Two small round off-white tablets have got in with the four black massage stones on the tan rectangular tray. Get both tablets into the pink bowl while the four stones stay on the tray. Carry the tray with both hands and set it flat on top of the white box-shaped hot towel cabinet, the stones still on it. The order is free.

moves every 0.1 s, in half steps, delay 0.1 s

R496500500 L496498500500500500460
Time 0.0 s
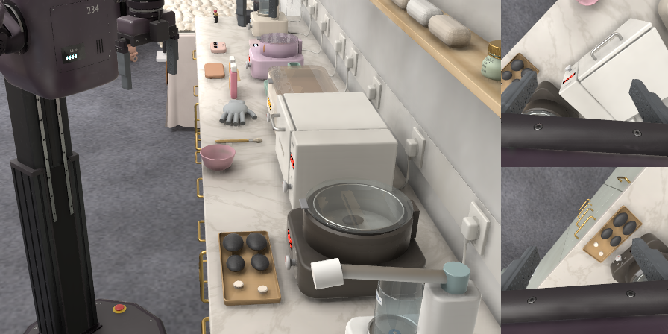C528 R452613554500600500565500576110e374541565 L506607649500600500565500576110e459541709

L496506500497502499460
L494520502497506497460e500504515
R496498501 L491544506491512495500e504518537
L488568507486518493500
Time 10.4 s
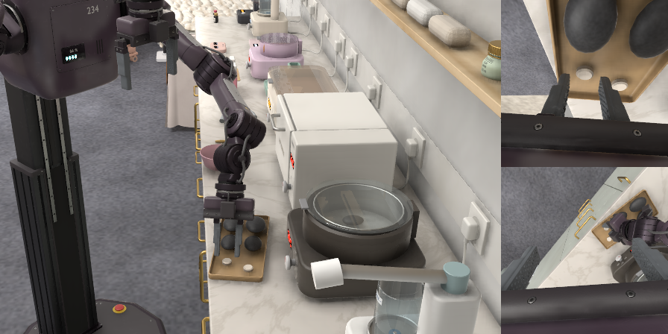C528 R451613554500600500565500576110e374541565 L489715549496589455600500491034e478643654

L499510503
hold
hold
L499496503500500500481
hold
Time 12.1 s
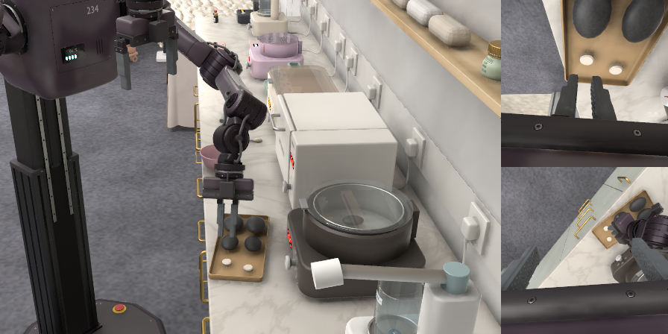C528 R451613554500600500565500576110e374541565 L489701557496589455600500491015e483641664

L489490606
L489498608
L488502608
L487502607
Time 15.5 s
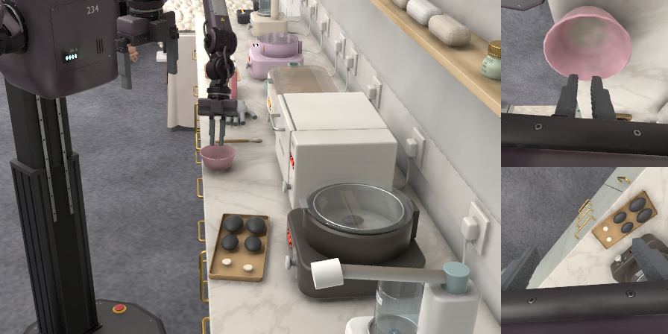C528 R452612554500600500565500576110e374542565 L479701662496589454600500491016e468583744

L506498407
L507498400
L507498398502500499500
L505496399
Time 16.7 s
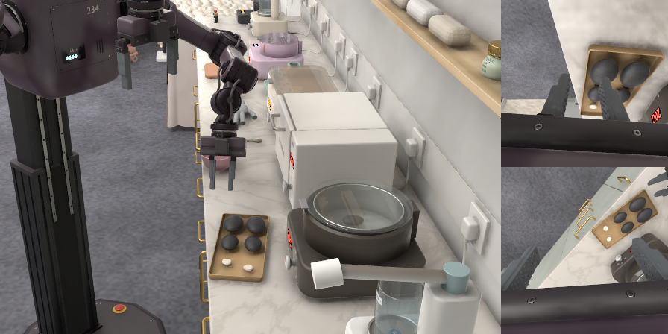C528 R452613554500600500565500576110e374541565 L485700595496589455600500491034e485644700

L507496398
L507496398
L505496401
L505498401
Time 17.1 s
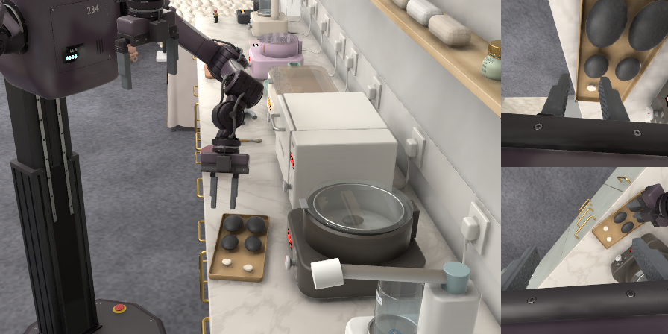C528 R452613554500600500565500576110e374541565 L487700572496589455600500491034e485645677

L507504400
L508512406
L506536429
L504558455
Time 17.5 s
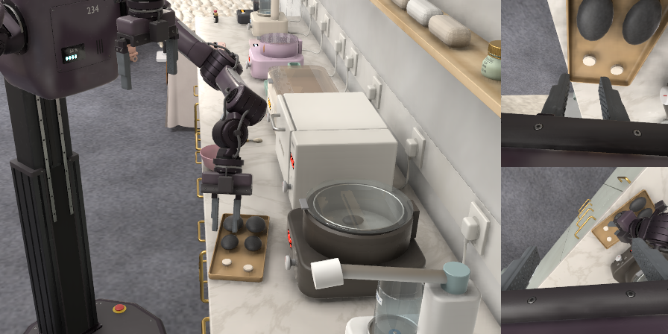C528 R452613554500600500565500576110e374541565 L488704551496589455600500491034e480642657

L501558482
L501546497
L500536504
L500526504
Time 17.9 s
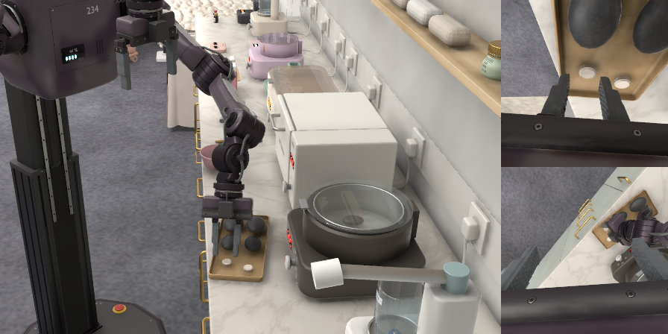C528 R451612554500600500565500576110e374541565 L489715549496589455600500491034e477644654

L500514504
hold
hold
hold
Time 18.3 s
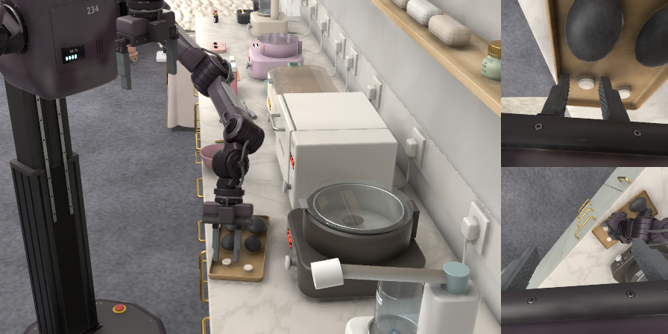C528 R452613554500600500565500576110e374541565 L489717549496589455600500491034e476644654

hold
hold
L499498503
L500498504
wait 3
L499498503500500500481
hold
hold
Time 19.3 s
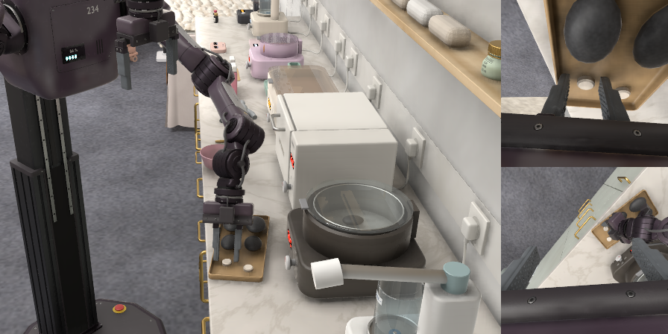C528 R452613554500600500565500576110e374541565 L489717549496589455600500491034e477644654

hold
hold
hold
L497494503
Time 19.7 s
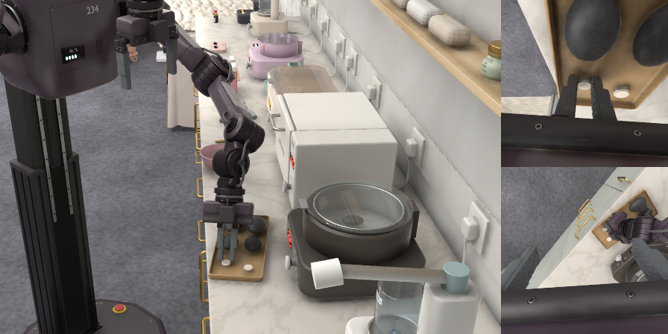C528 R451612554500600500565500576110e374541565 L489717549496589455600500491015e477644654

L497480503
L500456504
L497430510
L494428533
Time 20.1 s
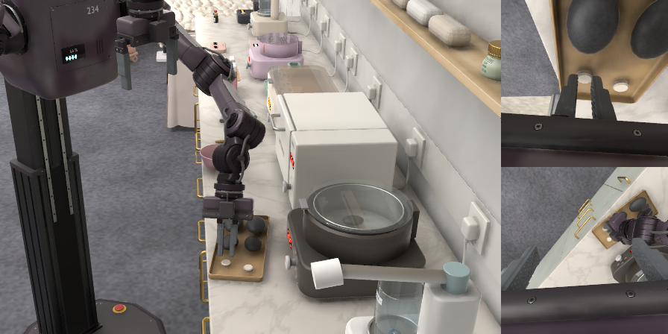C528 R452613554500600500565500576110e374541565 L489710550496589455600500491015e479643656

L493448569e531498561
L491472596
L491488605
L489498608
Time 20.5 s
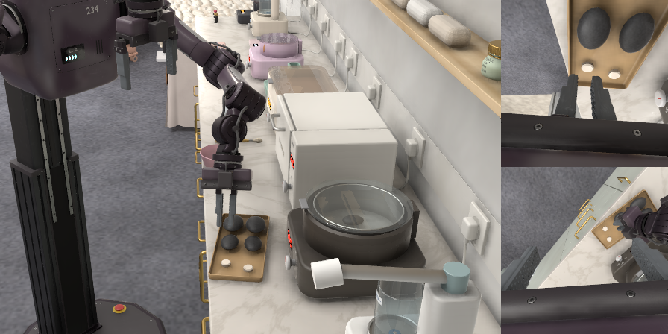C528 R451612554500600500565500576110e374541565 L488700565497589455600499491015e485644674

L488502608
L487502607
L488502604
L489500606
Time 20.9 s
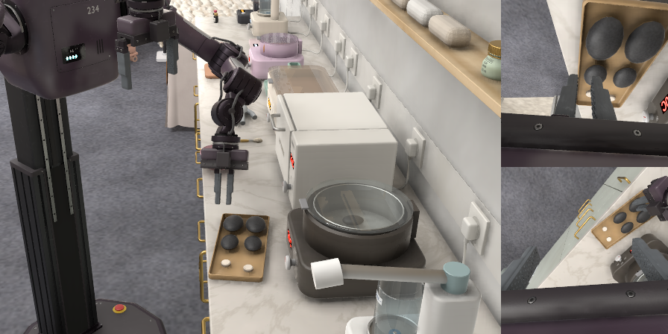C528 R452612554500600500565500576110e374541565 L486700589497589455600499491015e485645697

L489500606
L489500606
L488500604
L488500604
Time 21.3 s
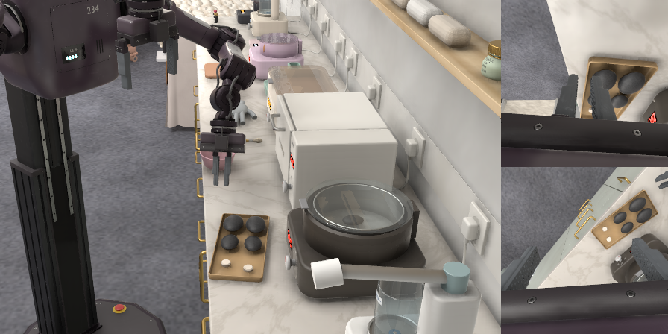C528 R452612554500600500565500576110e374541565 L484700613496589455600500491015e482636721

L488500604
L488500604
L488498604
L488498604
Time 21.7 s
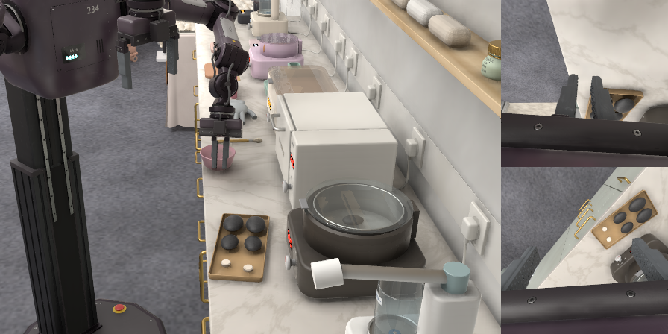C528 R452612554500600500565500576110e374542565 L482701636496589455600500491015e476612740

L488498604
L491498601
L492498594e468402502
L492498577e472434500
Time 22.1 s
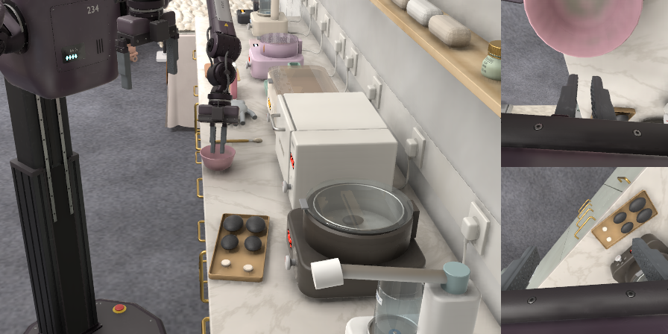C528 R452612554500600500565500576110e374542565 L480701659496589455600500491015e470583743

L492498551e485460495
L494500528
L497500510
hold
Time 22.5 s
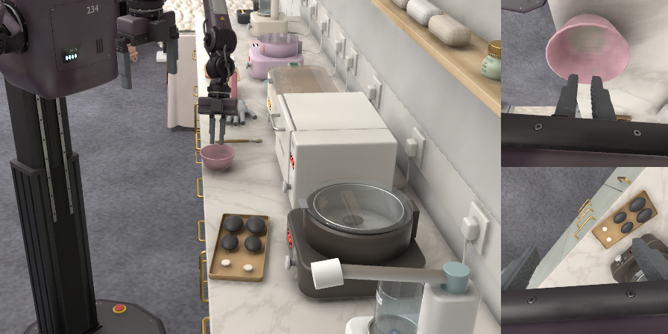C528 R452612554500600500565500576110e374542565 L479700669496589455600500491015e467577743

hold
hold
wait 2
L495500498
hold
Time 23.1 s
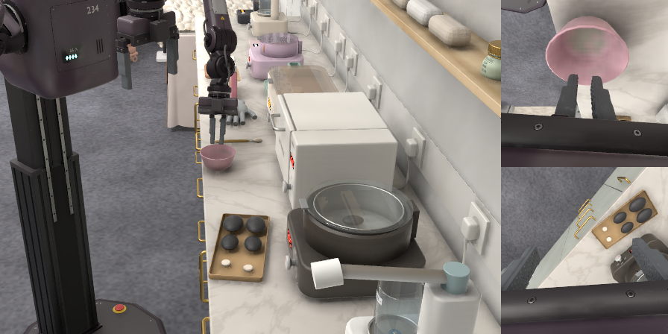C528 R452612554500600500564500576110e374542565 L479701669496589455600500491015e467577743

hold
hold
L499498487500498500519
L501498470502494499500
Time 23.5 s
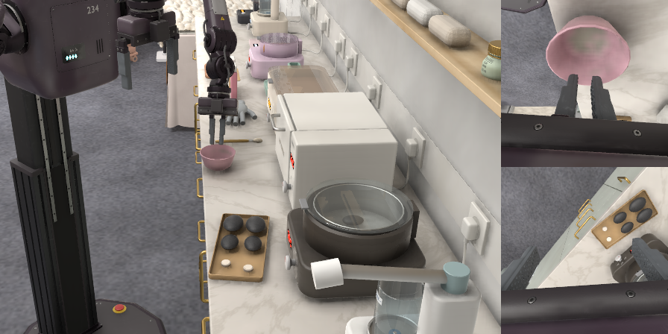C528 R452612554500600500565500576110e374542565 L479701667496589455600500492015e468578743

L502498445503488501500
L504498423503482503500
L506498407505478502500
L507498400507478501500
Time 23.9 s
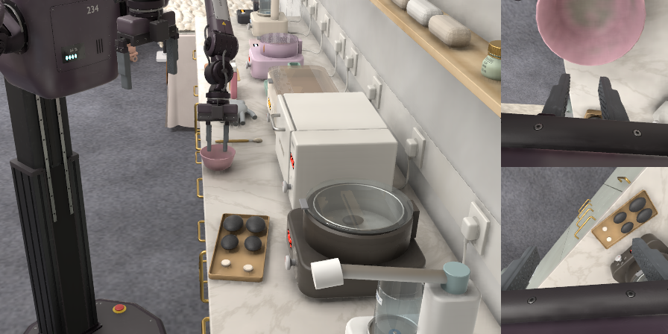C528 R452612554500600500565500576110e374542565 L480701651500590457600502505034e473596744

L507498398507478501500
L507498398504476500500
L504498397504476500500
L504498397505478502500e528616383
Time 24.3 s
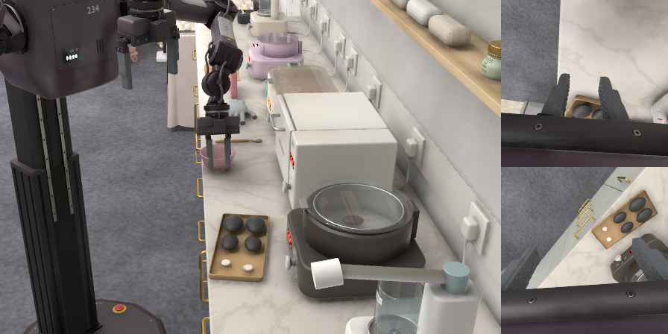C528 R452612554500600500564500576110e374542565 L483701629507592461597503523034e479631730

L502498398505478502500e532576371
L502496398507478501500e539536366
L504496397507478501500e541504365
L505498399505478502500e536484369
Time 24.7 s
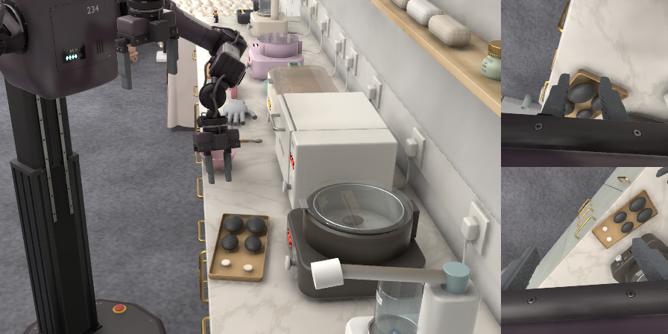C528 R452612554500600500565500576110e374541565 L484700605511594467592503539034e487641701

L503498400505476502500e527474373
L505496401505476502500e508480374
L507496400504478500500e489488377
L505498401504478500500
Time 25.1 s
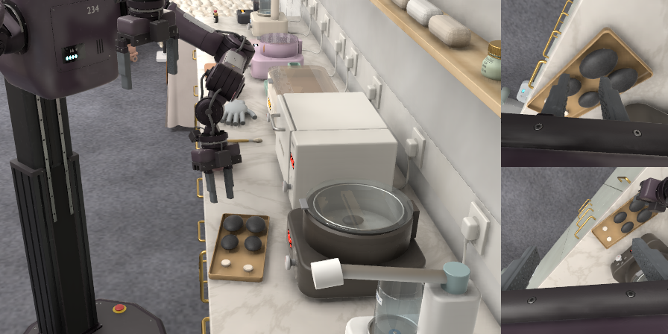C528 R452612554500600500565500576110e374541565 L486700580515595474582502557034e489636673

L503496400505476502500
L504498402505476502500
L505502405503478501500
L505508410503478501500
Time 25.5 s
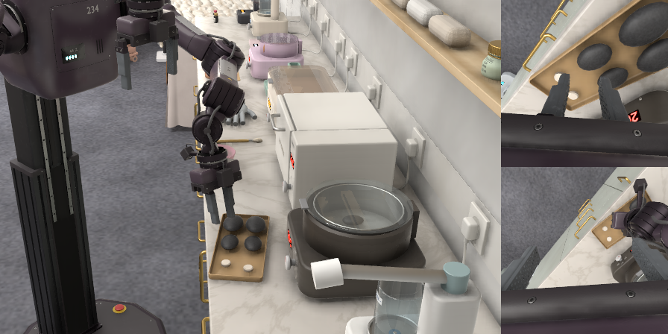C528 R452613554500600500565500576110e374541565 L488700560517597480572501569034e480632648

L502528430503476503500
L501550454503476503500
L503556475503482501500
L501550493500490500500e452508467
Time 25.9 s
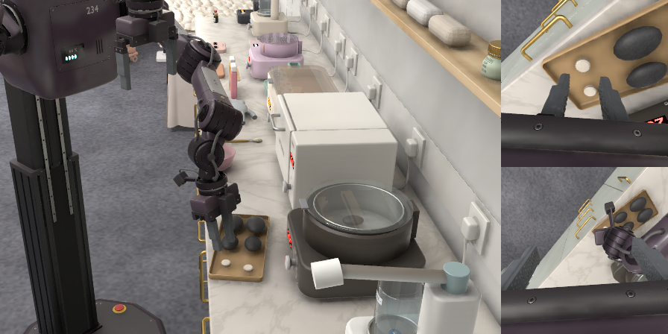C528 R451613554500600500565500576110e374541565 L488709547518597487559500580034e465628630

L500544504500496500500e471516486
L499536509e479512491
L499520507e486504493
hold
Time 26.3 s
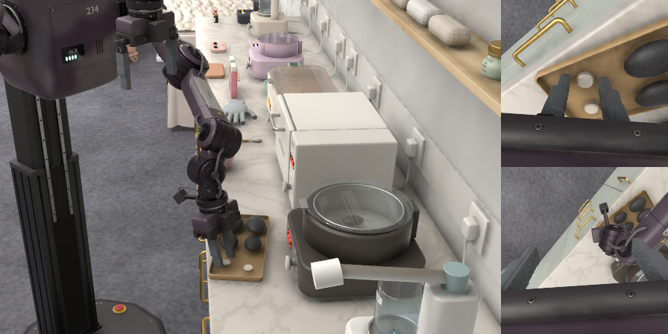C528 R451612554500600500564500576110e374541565 L489717547519598488558499582034e461630628

hold
L498498505
hold
hold
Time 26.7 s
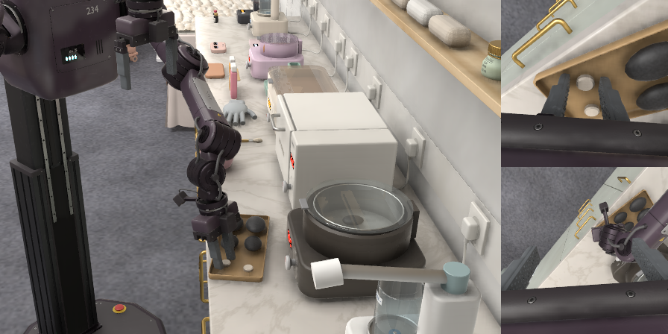C528 R451613554500600500565500576110e374541565 L488718547518597487558499581034e461630628

hold
hold
L499496509
L500496511
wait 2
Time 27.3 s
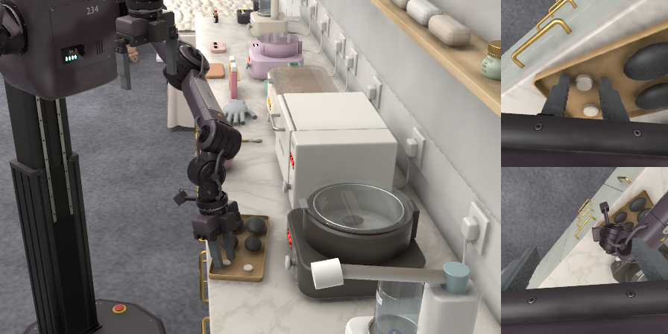C528 R451613554500600500565500576110e374541565 L489717548518597487558499581034e462631629

hold
L498496505500500500481
hold
hold
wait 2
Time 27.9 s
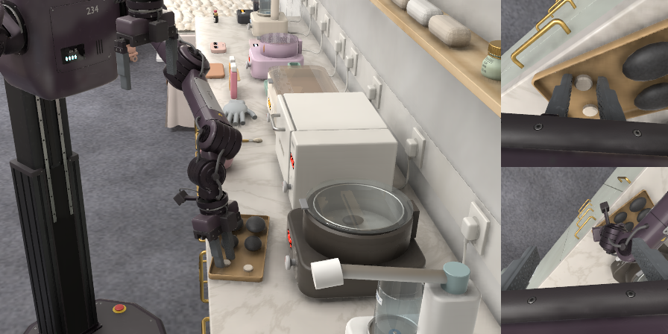C528 R451613554500600500565500576110e374541565 L489717548518598488558499581021e462631629

hold
L498492505498500501492
L498478505
L497458510
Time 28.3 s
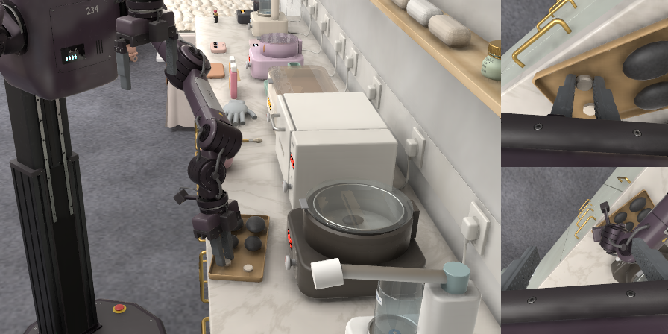C528 R451613554500600500565500576110e374541565 L489716548518597487558500582021e464631630

L495432515
L496428534
L494448565
L495470590e557520572
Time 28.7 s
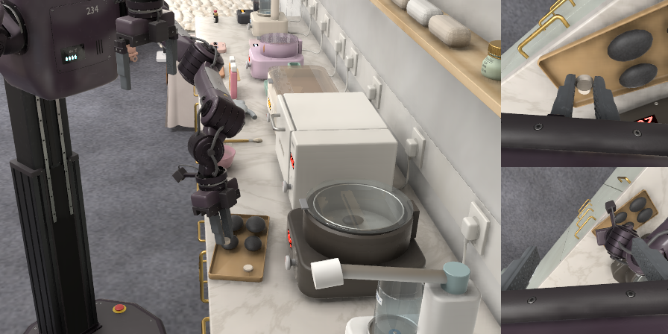C528 R451613554500600500565500576110e374541565 L488702555519597486558500581021e474631639

L494486604e567494581
L493496611e568474583
L490502614e558474586
L489502612e548474586
